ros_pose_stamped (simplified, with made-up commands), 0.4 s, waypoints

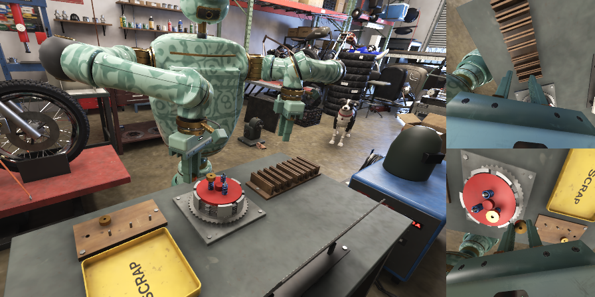R 489 -163 996, 0 0 -100, 64 -77 0, 24. L 416 171 1041, -1 1 -100, 95 -31 -1, 34. Base. Camera 951 -299 1304, -81 39 -43, 40 91 6
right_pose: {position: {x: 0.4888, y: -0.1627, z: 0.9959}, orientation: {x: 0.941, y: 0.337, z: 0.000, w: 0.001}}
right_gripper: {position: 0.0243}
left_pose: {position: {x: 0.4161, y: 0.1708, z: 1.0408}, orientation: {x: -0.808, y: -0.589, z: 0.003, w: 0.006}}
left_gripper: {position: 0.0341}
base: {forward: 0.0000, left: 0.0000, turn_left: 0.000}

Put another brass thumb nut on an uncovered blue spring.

right_pose: {position: {x: 0.5026, y: -0.1023, z: 1.0024}, orientation: {x: 0.882, y: 0.472, z: -0.002, w: 0.002}}
right_gripper: {position: 0.0003}
left_pose: {position: {x: 0.4162, y: 0.1710, z: 1.0407}, orientation: {x: -0.808, y: -0.589, z: 0.003, w: 0.006}}
base: {forward: 0.0002, left: 0.0001, turn_left: 0.000}
